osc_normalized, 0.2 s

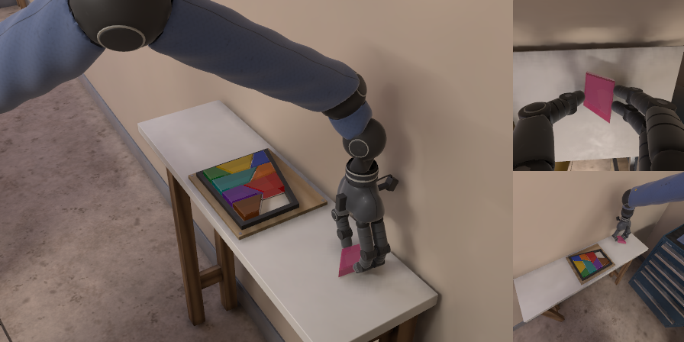R 324 -1003 29, -3 -2 -100, -73 -69 3, 46, tips 0 -34 176, 15 34 178, -15 34 178. Base. Camera -515 -1110 820, 76 29 -58, 33 -94 -3

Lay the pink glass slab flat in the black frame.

[0.000, 0.000, 0.000, 0.000, 0.000, 0.000, 0.60, 0.000, 0.048, -0.027, 0.000, -0.039, -0.014, 0.000, -0.039, -0.014, 0.000, 0.000, 0.000]
